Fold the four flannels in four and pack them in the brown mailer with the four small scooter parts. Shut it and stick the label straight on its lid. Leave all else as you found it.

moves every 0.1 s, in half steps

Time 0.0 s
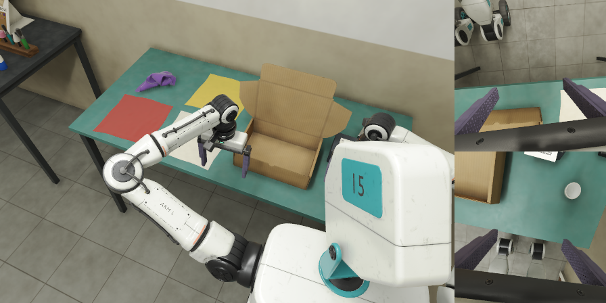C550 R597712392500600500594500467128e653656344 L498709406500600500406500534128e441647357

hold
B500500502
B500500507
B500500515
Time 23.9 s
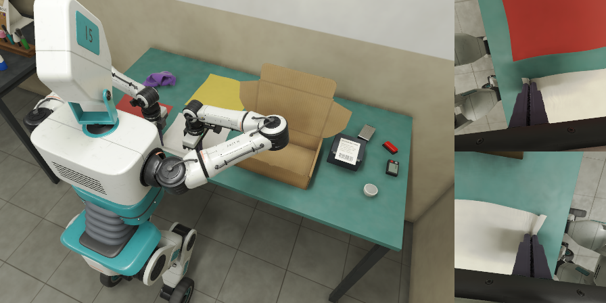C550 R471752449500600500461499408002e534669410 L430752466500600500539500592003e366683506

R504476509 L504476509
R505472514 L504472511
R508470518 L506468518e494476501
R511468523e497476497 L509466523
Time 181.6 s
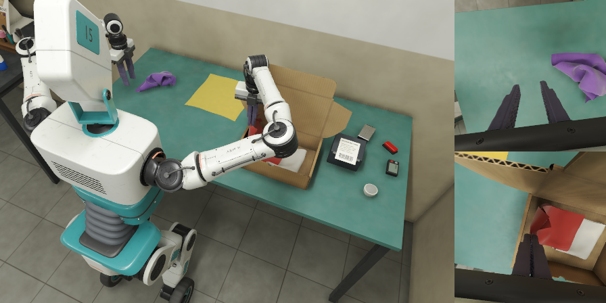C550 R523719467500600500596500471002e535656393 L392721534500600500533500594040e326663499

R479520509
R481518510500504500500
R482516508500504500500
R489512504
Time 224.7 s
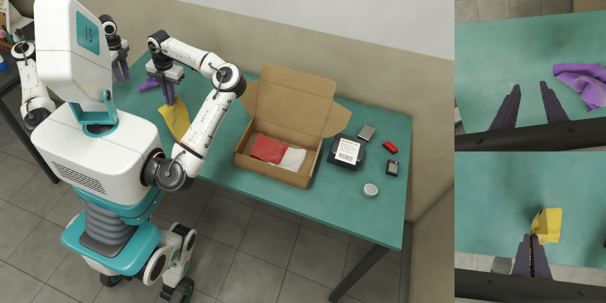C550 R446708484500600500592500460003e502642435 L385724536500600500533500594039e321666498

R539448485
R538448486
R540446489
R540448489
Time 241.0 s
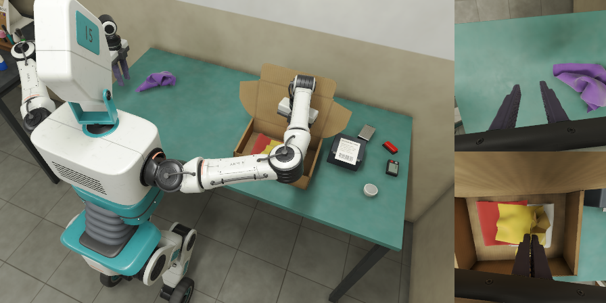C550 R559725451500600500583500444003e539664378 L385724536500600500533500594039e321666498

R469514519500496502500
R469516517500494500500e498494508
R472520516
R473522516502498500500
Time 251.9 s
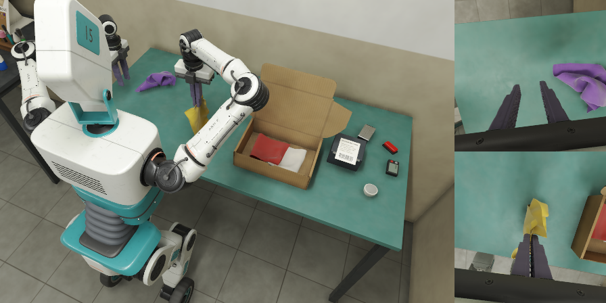C550 R471705478500600500594500466003e514637417 L385724536500600500533500594039e321666498

R464522512
R462524512
R462526514
R460528513
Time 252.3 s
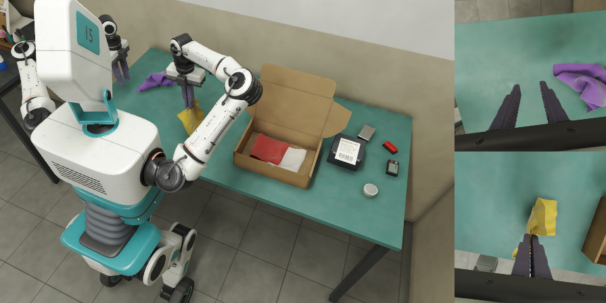C550 R462710481500600500594500467003e510637423 L385724536500600500533500594039e321666498

R460528513e473500528
R460528513e471498528
R460528513
R460530513
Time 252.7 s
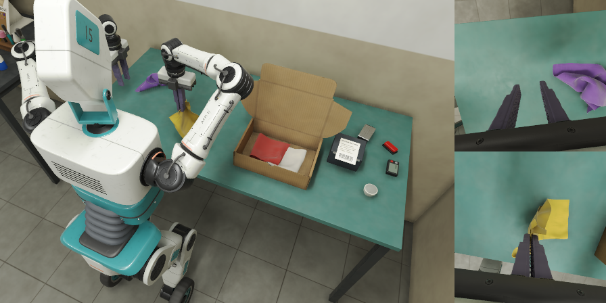C550 R454716483500600500594500466003e504638429 L385724536500600500534500594039e321665498

R459530515
R462530514
R462530514
R462530514
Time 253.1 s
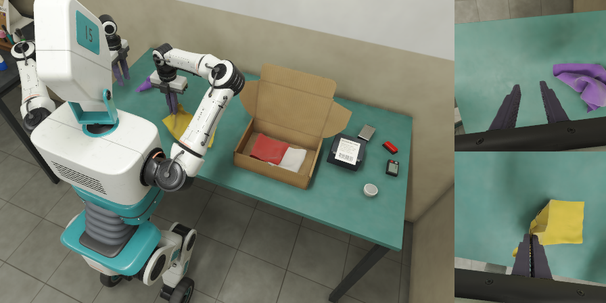C550 R445723486500600500594500466003e498640436 L385724536500600500533500594039e321665498

R462530514
R464532514
R462532514e463510524
R459534515
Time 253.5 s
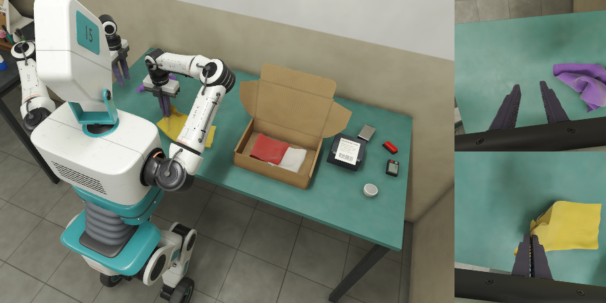C550 R437730489500600500594500466003e491643442 L385724536500600500533500594039e321665498

R460534513
R462534514
R464532514
R464532514
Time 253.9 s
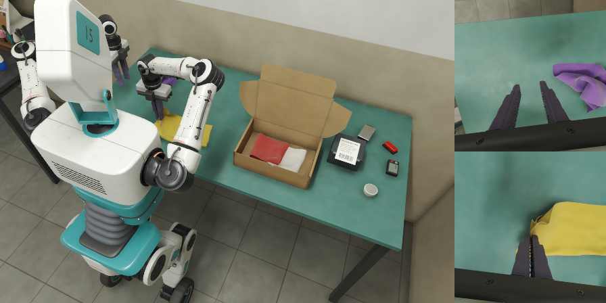C550 R428737492500600500594500466003e484648447 L385724536500600500533500594039e321666498

R466532512
R469532511
R473528508
R478526507
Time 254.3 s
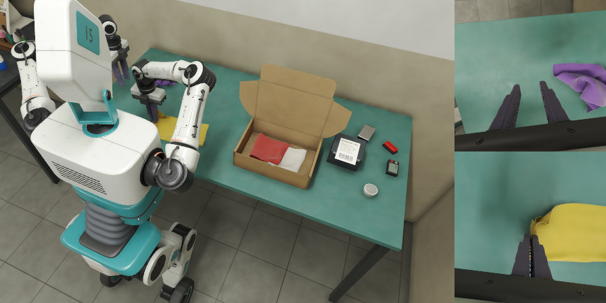C550 R421744495500600500594500467003e477652451 L385724536500600500533500594039e321666498

R484522506
R486520505
R488518505
R491516504
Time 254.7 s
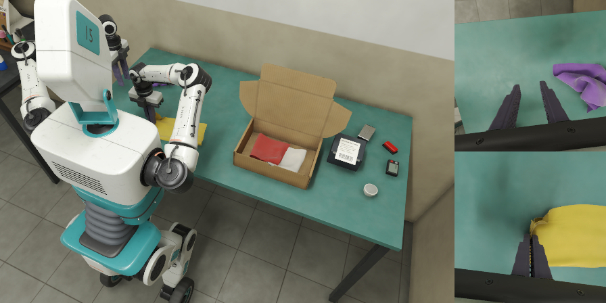C550 R418749496500600500594500466003e474656453 L385724536500600500534500594039e321666498

hold
hold
R500500500
hold
R500500500500500500510
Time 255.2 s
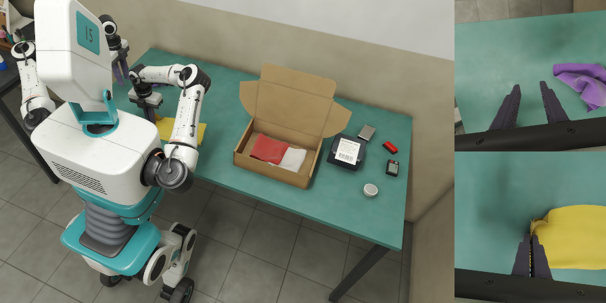C550 R417750496500600500594500466003e474656453 L385724536500600500533500594039e321666498

R498502500501500504505
R496502501502500509509
R495502503504500511500
R493502502504500511510
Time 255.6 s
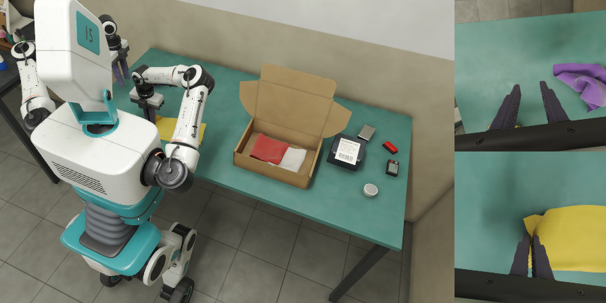C550 R417750497493600502594507466006e477657453 L385724536500600500533500594039e321666498

R491502504504500509500e509498498
R486500505502500507513
R482500508501500504500
R475500509501500504505
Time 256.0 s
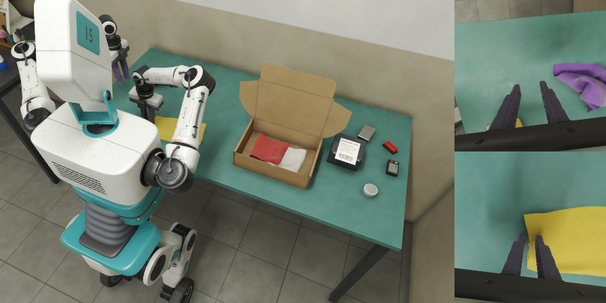C550 R413751498489599504593512466025e477657453 L385724536500600500533500594039e321666498

R475500509503500505500
R475500509502500507504
R482502508502500507500
R486500505
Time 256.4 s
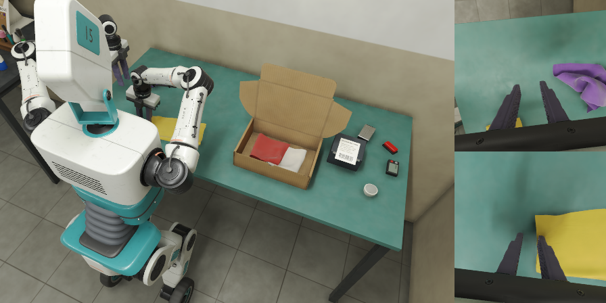C550 R409751499485599505593516467030e476659454 L385724536500600500533500594039e321666498

R496494501500500498500
R505486497498500493504
R512476495496500491500
R516468494496500491500
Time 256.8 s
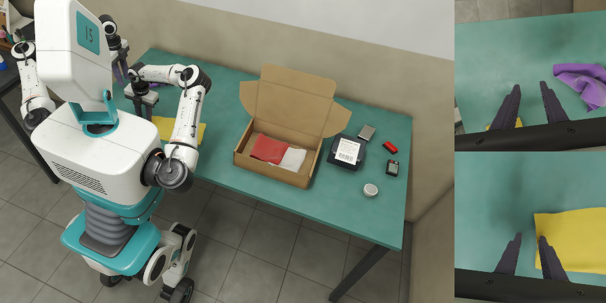C550 R410747499489599504594511467034e474657453 L385724536500600500533500594039e321666498

R520460493496500489500
R524460493496500489500
R515474495
R505492497499500498503
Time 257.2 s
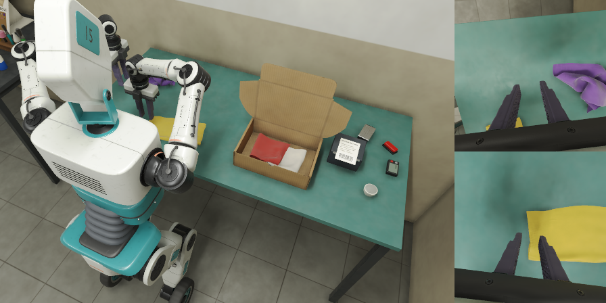C550 R413740498495600502594505466034e474653452 L385724536500600500534500594039e321666498

hold
R500502500500500500500
hold
hold
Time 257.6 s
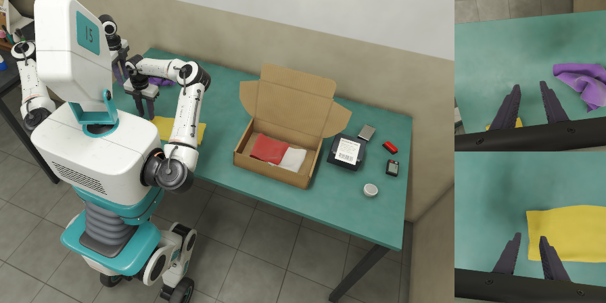C550 R413740498495600502594505466037e474653452 L385724536500600500534500594039e321666498

hold
hold
R526500494500498500500
R552500488499496498500e538486486
R563498486499494496500
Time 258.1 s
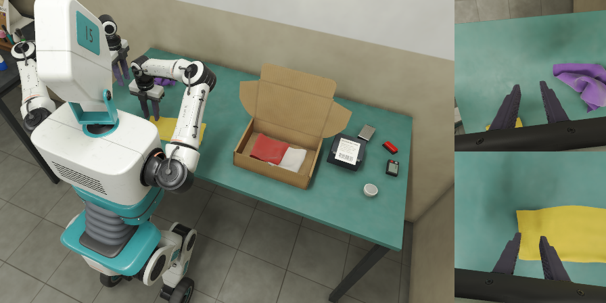C550 R421740496496600501595504468037e478652450 L385724536500600500533500594039e321666498

R561498486499494496500
R563500486499494498500
R565500487499496498500
R565500487499496496500
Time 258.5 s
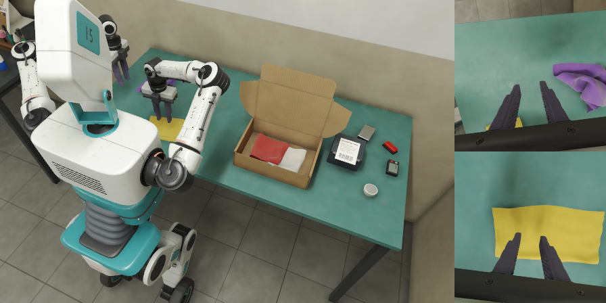C550 R435740493498600501596502472037e489650446 L385724536500600500533500594039e321666498

R563500486499494496500
R563502486498494500500e543494475
R565504487500496502500
R565508487500496502500
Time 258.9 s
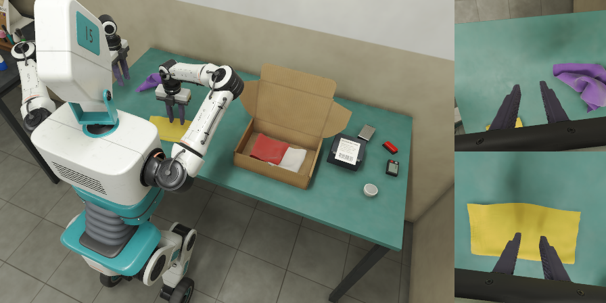C550 R449741490498600501597502476037e499649441 L385724536500600500533500594039e321666498

R565512487500494502500
R565514487500494502500
R567516487501496502500
R567518487501496504500e548512464
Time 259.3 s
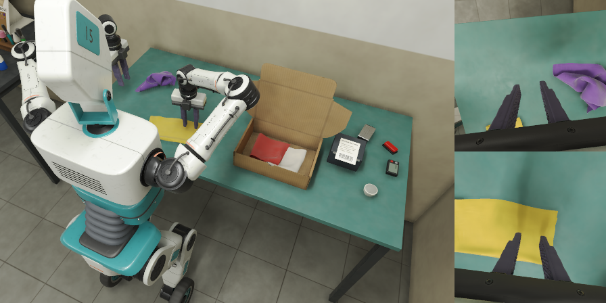C550 R463744487496600501598504480037e511652434 L385724536500600500533500594039e321666498

R562518488499494504500
R539510493
hold
hold
